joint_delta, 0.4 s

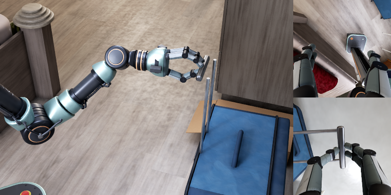R joints 22 -7 105 125 48 -144, 683 -339 1039, 82 -58 -1, 1 -1 100, 11, tips 0 -15 145, 12 13 146, -12 13 146. L joints 20 146 126 -32 79 -71, 315 326 1155, 0 0 -100, 0 -100 0, 126, tips 0 75 145, 12 -74 147, -12 -74 147. Torso joints 613. Camera 128 -1213 1706, 33 73 -60, 91 -41 0

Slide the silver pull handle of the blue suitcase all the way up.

R499496504496498499496t500498500i500501500m500501500 L503495502497502503500
